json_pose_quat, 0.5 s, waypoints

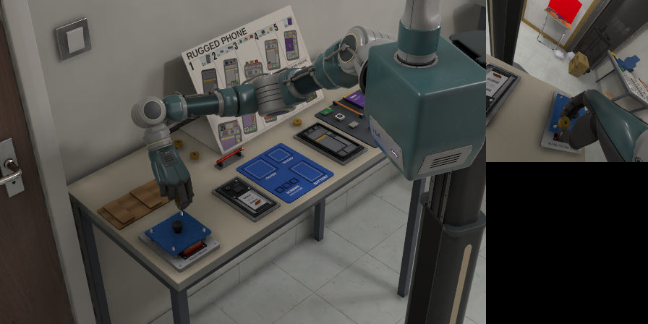R 464 -295 85, -1 0 -100, -18 98 0, 18, tips 15 29 124, 24 62 125, 6 63 125, -10 43 56, -22 42 51. Base. Camera 743 1048 1205, -25 -76 -60, -94 33 -2
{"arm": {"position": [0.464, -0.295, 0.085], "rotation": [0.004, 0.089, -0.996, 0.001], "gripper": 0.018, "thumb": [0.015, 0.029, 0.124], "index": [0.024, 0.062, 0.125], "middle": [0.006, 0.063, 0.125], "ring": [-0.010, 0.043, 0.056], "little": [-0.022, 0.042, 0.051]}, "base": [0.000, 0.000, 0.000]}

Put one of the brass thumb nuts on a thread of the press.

{"arm": {"position": [0.463, -0.296, 0.061], "rotation": [0.001, 0.094, -0.996, 0.001], "gripper": 0.004, "thumb": [0.015, 0.039, 0.122], "index": [0.023, 0.057, 0.124], "middle": [0.006, 0.057, 0.123], "little": [-0.021, 0.042, 0.051]}}
